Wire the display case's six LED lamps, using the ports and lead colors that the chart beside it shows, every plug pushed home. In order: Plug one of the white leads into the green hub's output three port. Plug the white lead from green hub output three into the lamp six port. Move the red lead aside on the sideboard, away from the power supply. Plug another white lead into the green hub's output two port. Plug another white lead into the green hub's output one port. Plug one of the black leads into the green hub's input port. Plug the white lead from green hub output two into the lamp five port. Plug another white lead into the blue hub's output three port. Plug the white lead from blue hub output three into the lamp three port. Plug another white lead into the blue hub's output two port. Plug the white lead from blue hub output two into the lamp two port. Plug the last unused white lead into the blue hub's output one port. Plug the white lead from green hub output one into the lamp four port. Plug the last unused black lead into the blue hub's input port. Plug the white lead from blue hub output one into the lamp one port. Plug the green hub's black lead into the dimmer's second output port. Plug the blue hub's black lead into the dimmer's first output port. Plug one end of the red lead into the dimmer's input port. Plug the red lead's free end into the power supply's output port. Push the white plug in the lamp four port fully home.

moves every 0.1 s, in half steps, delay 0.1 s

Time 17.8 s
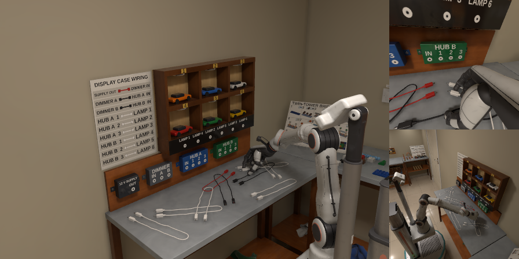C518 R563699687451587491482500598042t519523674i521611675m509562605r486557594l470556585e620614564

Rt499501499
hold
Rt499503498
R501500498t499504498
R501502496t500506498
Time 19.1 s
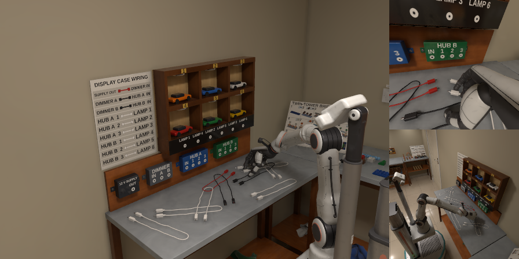C518 R564700681451587492482499598039t521526673i521611675m509562605r486557594l470556585e621612558

R504504474t497497500
R504504474t497499499
Rt497500499
R500504494t498500499
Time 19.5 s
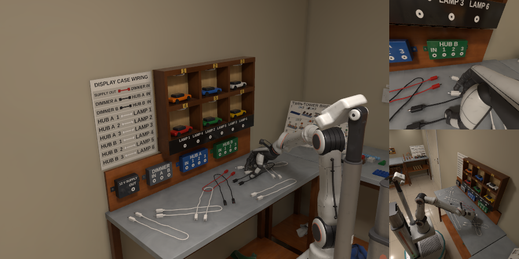C518 R565700677451587492482499598039t520526672i521611675m509562605r486557594l470556585e622611554

Rt499501499
Rt499503498
R500500498t500500499i500497495
R500488498t503502495i502492485
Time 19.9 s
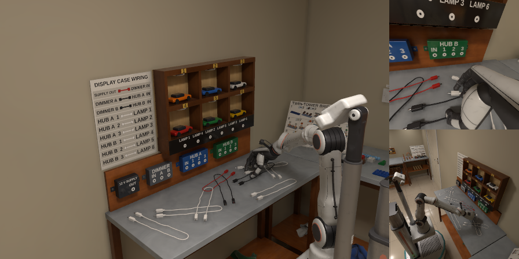C518 R565700676451587492482499598036t519528670i521610674m509562605r486557594l470556585e622611554

R500474502t505507485i503489483
R505476519i502490487
R507492537500502500500t502507490i501490496
R508500548t501506497i501490499
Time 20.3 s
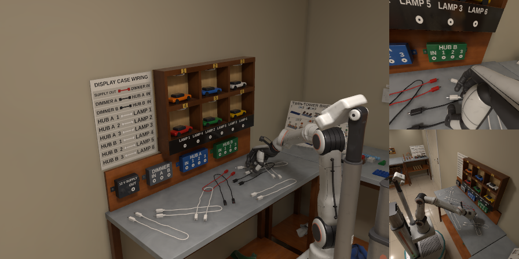C518 R565696681451587492483500598022t524536655i524596656m509562605r486557594l470556585e622612557

R510500549i501494500
R510500547500502502500t501504500i501494500
R510500547500504502500t500504500i500496500
R507500546t500502500
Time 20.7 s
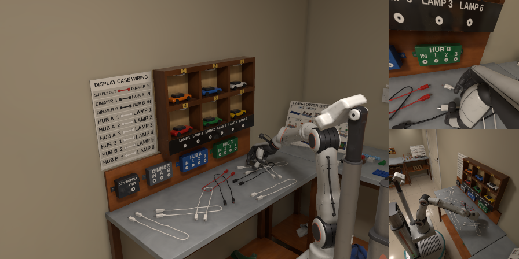C518 R567697692450586491484501599013t525541655i525588657m509562605r486557594l470556585e621615567

R507500546t500503500
R510500547502504500500t500503500
R509500543t500504500
R506498525t500505497i501493497m500500498r500500498l500500499
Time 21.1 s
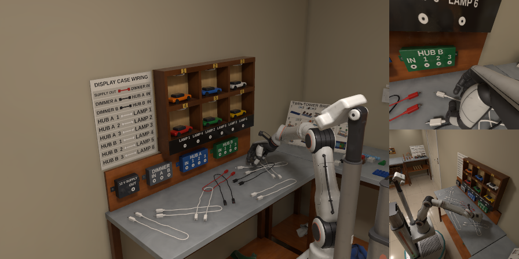C518 R569697702451587492485501599009t525545655i525587657m509562605r486557594l470556585e621618575

R502498508t500501500i500499500m500500501r500500499l500499500
Rt500503499i501496499m500500499r500500499l500500499
Rt500499501i500503501m500500501r500500501l500500501
R501496498
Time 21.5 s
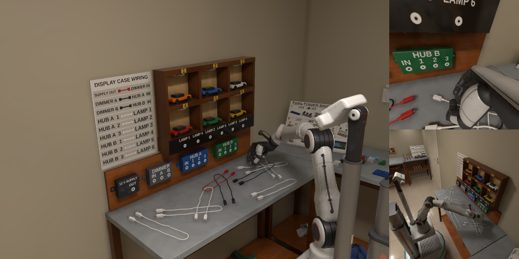C518 R569697703450587493486500599004t525548654i526584656m509562604r486557593l470555584e621619576

R503476497
R503462497i499501500
R490478494500498500500
R477508489498494500500
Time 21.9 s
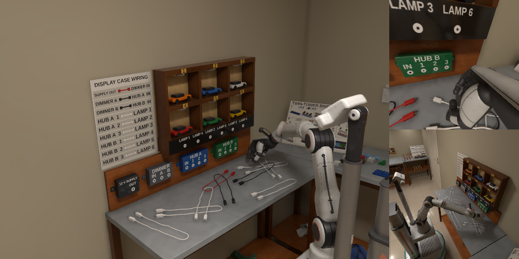C518 R569692703450587493485500599006t524547654i525587656m509562605r486557594l469555585e621618575

R475524490
R484522494500496500500
R493512496
R499504496
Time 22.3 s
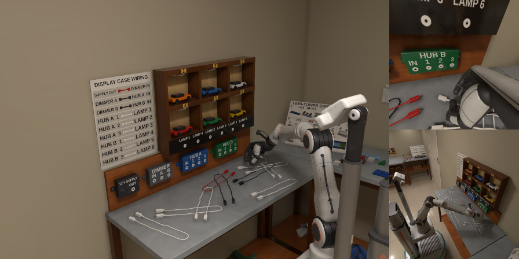C518 R565697702451587490482501598006t524547654i525587656m509562605r486557594l469555585e620619576

hold
hold
R485508498
R470518495
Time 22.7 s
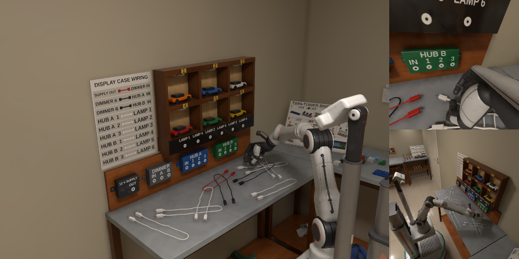C518 R564698701451586491482500598006t524547654i525587656m509562605r486557594l469555585e619619577

R463522493502500500500
R468518494
R476514494
R489512497
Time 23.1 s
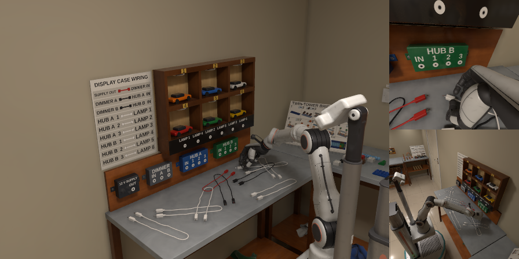C518 R557703700451587491482500598006t524547654i525587656m509562605r486557594l469555585e617620577

R495508497
R500506498
hold
hold
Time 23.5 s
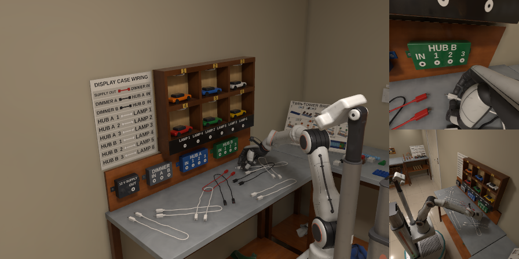C518 R556704700451587491482500598006t524547654i525587656m509562605r486557594l469555585e617620578

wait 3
R500500498
R500502498
R501504498
R501504498
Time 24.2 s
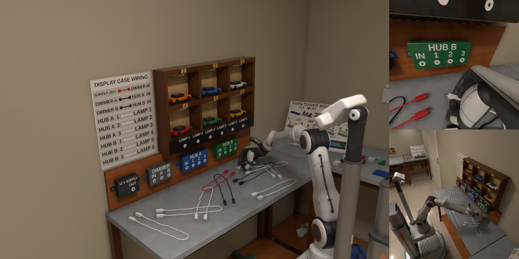C518 R556705700451587491482500598006t525547654i525587656m509562605r486557594l469555585e617620578

R500498498
Rt499500501i500500501
hold
R501498498
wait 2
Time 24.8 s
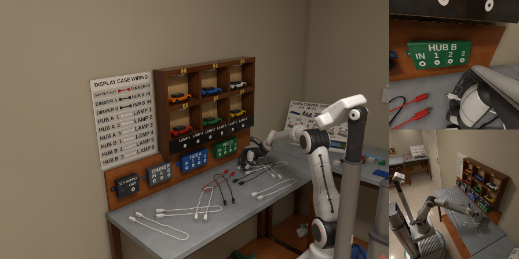C518 R556704700451587491482500598006t524547655i525587657m509562605r486557594l469555585e617620578

Rt500502500i500497500
Rt500505500i501495500
hold
Rt500504500i501495500
Rt500499499i500498499
Rt500503498i500495497m500500498r500500497l501500498
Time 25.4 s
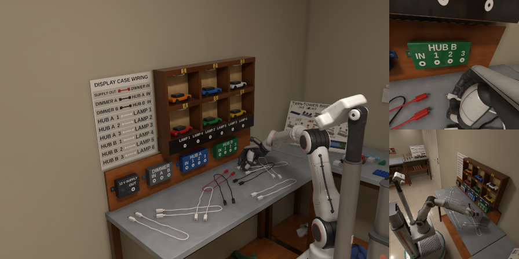C518 R556704700451587491482500598000t525551655i526582657m509562605r486557594l469555585e617620578

R500500498t500508496i501492495m500500495r500500496l501501496
Rt500506497i501495497r500500496
Rt500504499i500496499m500500495r500500496l501501496
R502500500m500500496r500500496l501501496
